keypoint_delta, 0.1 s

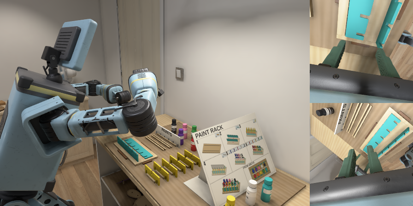R -42 361 1034, 9 89 45, -18 46 -87, 24. L -191 551 1197, -1 100 1, -83 0 -55, 64. Base. Camera 651, 0 30 95, 100 1 0

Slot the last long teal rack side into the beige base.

R500500500 L525503487502501501502499501 B500500500
